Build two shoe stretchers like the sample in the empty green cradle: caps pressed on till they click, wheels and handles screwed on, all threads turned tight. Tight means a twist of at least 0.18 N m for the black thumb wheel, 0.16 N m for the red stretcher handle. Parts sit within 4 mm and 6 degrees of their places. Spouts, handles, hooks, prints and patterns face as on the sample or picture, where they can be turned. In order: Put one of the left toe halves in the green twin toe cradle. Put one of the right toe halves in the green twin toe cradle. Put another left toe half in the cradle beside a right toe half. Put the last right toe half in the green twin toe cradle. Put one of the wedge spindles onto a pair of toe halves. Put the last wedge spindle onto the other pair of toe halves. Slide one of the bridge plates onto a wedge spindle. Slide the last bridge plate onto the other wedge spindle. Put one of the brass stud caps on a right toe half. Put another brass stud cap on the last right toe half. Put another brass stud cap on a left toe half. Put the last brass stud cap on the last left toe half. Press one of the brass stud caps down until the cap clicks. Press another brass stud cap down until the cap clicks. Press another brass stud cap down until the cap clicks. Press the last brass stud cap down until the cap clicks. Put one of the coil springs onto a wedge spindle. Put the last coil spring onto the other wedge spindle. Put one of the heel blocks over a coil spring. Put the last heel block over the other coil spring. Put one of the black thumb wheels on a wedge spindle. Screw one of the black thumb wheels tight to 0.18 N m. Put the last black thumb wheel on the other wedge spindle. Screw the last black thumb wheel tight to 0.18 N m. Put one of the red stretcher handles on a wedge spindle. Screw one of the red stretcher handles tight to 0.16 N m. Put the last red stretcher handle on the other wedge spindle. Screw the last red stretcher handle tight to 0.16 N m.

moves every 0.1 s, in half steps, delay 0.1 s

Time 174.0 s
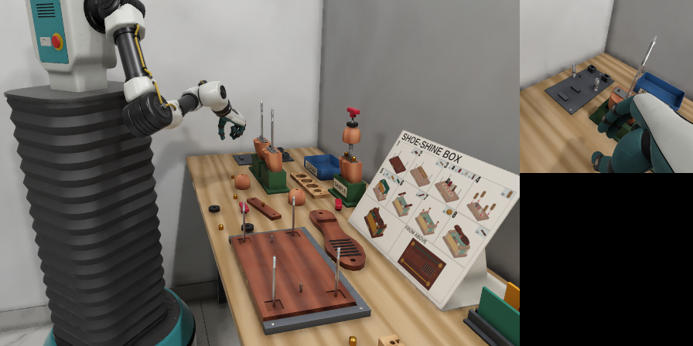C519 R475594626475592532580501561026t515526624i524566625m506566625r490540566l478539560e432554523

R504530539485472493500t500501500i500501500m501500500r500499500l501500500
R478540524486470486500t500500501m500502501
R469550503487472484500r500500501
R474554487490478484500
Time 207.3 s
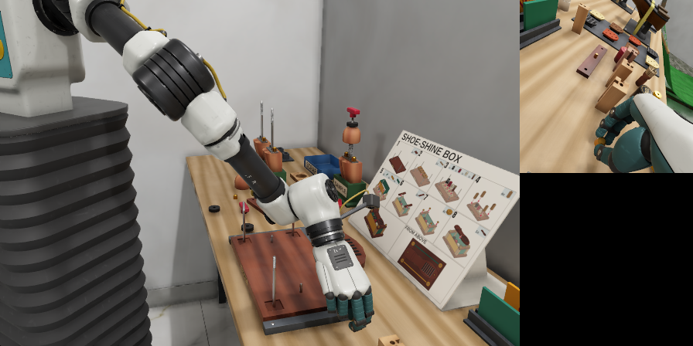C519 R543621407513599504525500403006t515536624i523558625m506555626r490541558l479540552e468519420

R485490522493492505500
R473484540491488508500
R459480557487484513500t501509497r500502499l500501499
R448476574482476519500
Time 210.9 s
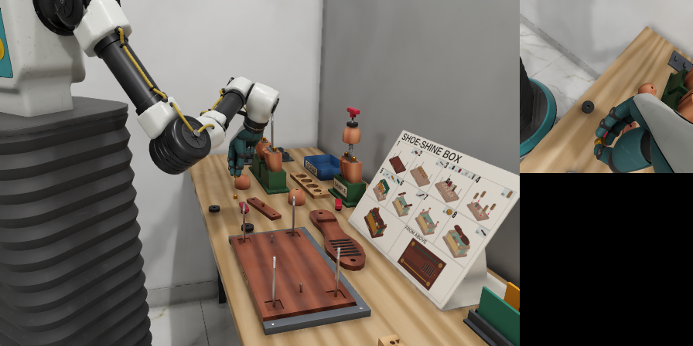C519 R485597534492597476457519588005t516536624i524558625m506555625r490543556l478542551e461556459

hold
R497498500500500500500
hold
hold
B504503502
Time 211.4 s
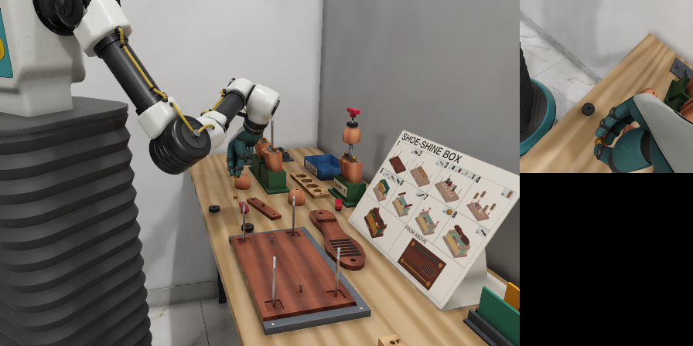C519 R485597534492597477455517588005t516536624i524558625m506555625r490543556l478542551e461556459

B511507505
B519512508
Rt500511497i499493498m500496498 B526516511
B533521514
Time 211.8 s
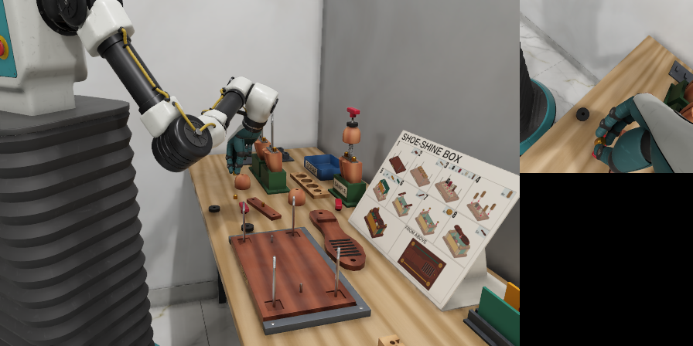C519 R484597545492597477453517587005t516536624i524558625m506555625r490543556l478542551e461557470

B538525516
B542527518
B545529519
B547531520
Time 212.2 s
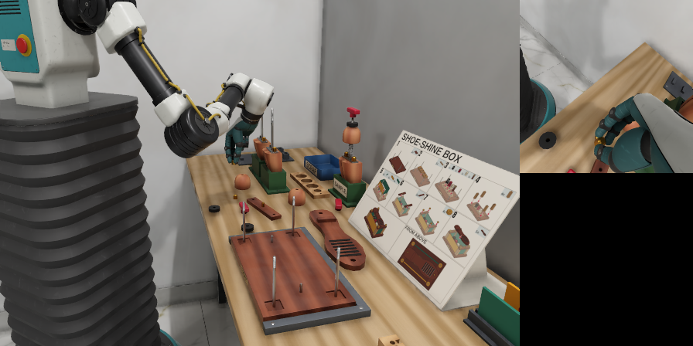C519 R480597572494597476449517584005t515536624i524557625m506555625r490543556l478542551e462557496

B548532521
B547531521
B547530520
B544528518
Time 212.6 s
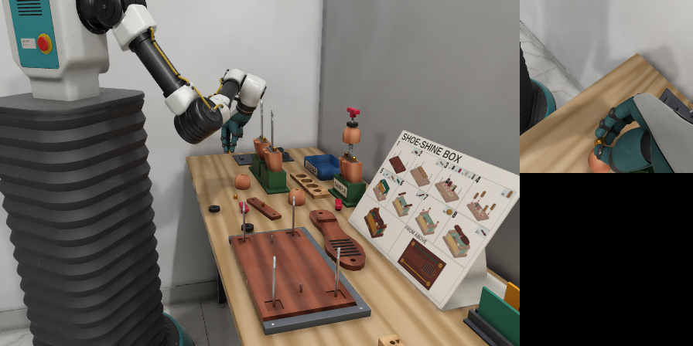C519 R474597604495597475443518581005t515536624i524557625m506555625r490543556l478542551e461557526

B539525516
R500496497 B534522515
B528518513
B521514509
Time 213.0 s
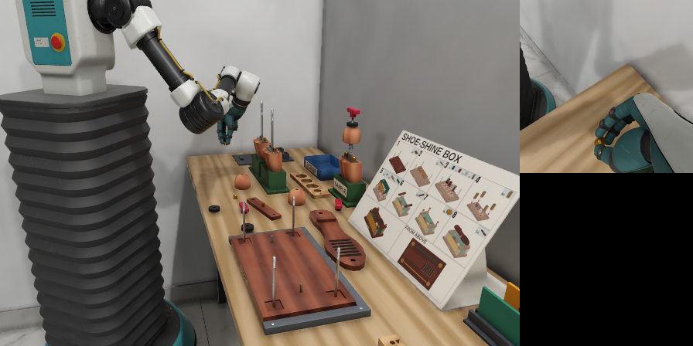C519 R469597627496597475440518578005t515536624i524557625m506555625r490543556l478542551e460556548

B514509506
B506504503
hold
hold
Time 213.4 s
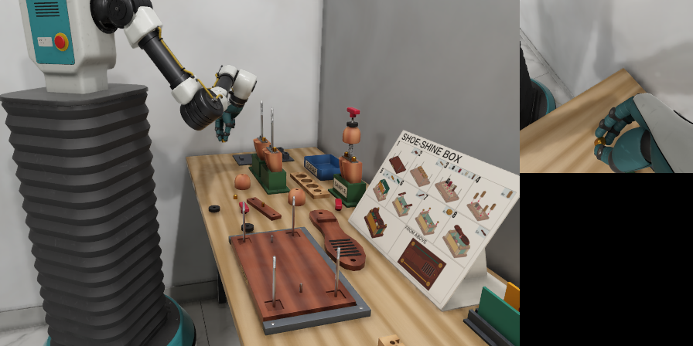C519 R468597632497597475439518577005t515536624i524557625m506555625r490543556l478542551e459556553

Rt502511496
hold
hold
Rt501509497
